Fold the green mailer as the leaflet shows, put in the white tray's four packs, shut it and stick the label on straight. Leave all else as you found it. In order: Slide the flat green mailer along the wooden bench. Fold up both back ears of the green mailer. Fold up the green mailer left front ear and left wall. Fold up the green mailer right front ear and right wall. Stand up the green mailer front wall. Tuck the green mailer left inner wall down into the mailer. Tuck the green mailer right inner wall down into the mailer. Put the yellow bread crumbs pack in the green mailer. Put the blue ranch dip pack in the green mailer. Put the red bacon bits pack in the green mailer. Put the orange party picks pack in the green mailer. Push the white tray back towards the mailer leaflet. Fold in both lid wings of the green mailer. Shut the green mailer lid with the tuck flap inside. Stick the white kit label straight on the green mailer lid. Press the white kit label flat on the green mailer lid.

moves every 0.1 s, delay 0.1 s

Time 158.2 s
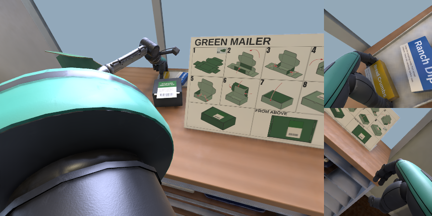C542 R601580221505594534512466593031t515524625i524570625m506570625r490540566l479539560e554527112 L489600424500600500480500402086t515504625i524403626m506404625r490459557l478458552e430553334 E562538

L491463492503502499500
L485463485506505499500
L480465478507506499500e482519477
L479470471507506498500e481520473
L480476465504506499500
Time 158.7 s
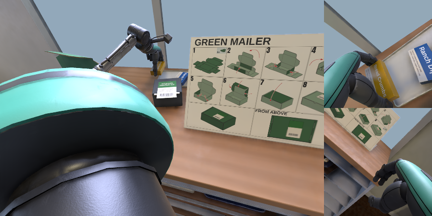C542 R601581221505594534512466593031t515524625i524570625m506570625r490540566l479539560e554527112 L482581417502600509473509404086t515504625i524403626m507404625r490457556l478458551e423562324 E562538

L481483461501505500500
L484489457500504500500
L486495453499504501500
L486497451498504501500e487515466
L485498450498504500500e488513464
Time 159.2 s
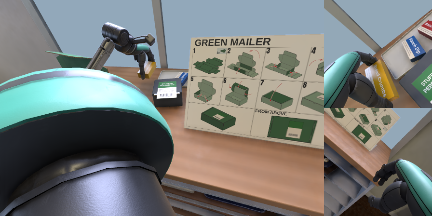C542 R601581221504594534512466593031t515524625i524570625m506570625r490540566l479539560e554527112 L474574397504599512466512407086t515504625i524403626m507404625r490457556l478458551e417570311 E562538

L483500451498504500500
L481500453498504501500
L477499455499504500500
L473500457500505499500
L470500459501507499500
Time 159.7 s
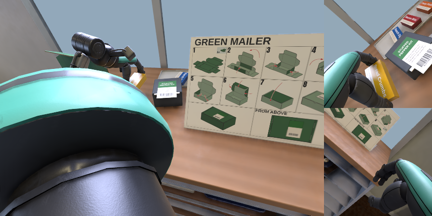C542 R601580221504594534512466593031t515524625i524570625m506570625r490540566l479539560e554527112 L463573371504599511460511409086t515504625i524403626m507404625r490457556l478458551e412578289 E562538

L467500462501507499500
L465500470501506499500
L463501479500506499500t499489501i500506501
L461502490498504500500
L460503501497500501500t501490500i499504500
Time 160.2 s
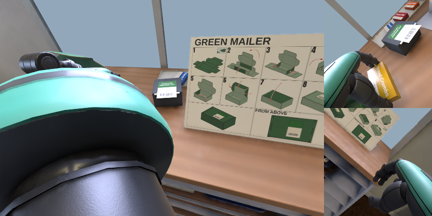C542 R601580221504594534512466593031t515524625i524570625m506570625r490540566l479539560e554527112 L445573354507599513450515415078t515500626i524406626m506408625r490457556l478458551e416584267 E562538

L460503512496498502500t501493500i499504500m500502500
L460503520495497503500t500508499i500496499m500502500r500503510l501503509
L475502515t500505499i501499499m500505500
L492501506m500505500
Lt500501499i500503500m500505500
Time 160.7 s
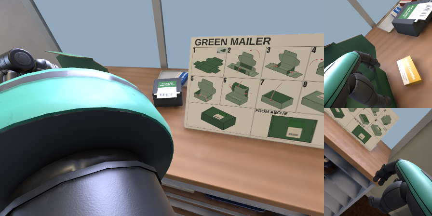C542 R601580221505594534512466593031t515524625i524570625m506570625r490540566l479539560e555527112 L425574359504600507452508413069t515496625i524409626m506415625r490460565l479461559e412579270 E562538

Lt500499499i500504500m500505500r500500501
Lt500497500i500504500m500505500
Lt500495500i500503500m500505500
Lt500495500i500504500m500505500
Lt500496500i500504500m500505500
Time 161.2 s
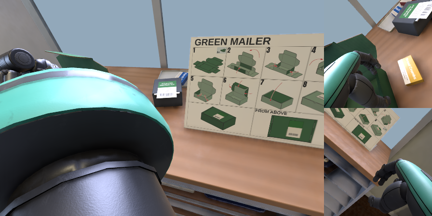C542 R601580221505594534512466593031t515524625i524570625m506570625r490540566l479539560e554527112 L425574359504600507452508413059t515492625i524414626m506423625r490460566l479461560e412579270 E562538

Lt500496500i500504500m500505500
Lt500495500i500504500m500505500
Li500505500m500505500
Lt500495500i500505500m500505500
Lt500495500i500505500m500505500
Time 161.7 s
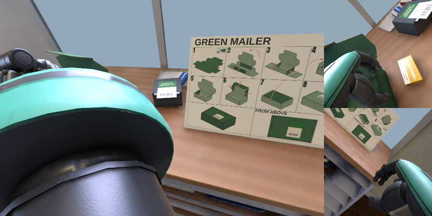C542 R601580221505594534512466593031t515524625i524570625m506570625r490540566l479539560e554527112 L425574359504600507452508413045t515486624i524421626m506431625r490460566l479461560e412579270 E562538

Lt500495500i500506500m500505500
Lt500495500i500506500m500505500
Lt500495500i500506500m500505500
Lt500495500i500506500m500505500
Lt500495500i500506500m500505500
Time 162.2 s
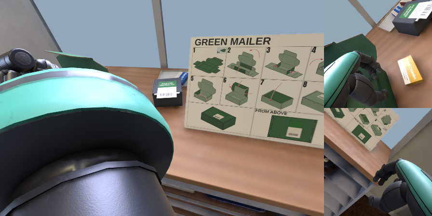C542 R601580221505594534512466593031t515524625i524570625m506570625r490540566l479539560e554527112 L425574359504600507452508413028t515478625i524430626m506439625r490460566l479461560e412579270 E562538

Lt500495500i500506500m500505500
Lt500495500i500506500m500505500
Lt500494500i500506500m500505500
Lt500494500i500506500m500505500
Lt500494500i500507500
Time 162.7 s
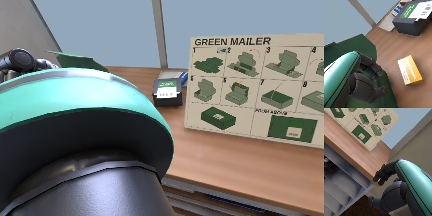C542 R601580221505594534512466593031t515524625i524570625m506570625r490540566l479539560e554527112 L425574359504600507452508413012t515470625i524439626m506447626r490460566l479461560e412579270 E562538

Lt500494500i500507500
Lt500498500i500501500m500493500
L505502500500502501500t500505500i500491500m500486500
L513505499500504503500t500512500i500482501m500482500
L517506499500504505500t500516500i500482500m500482500
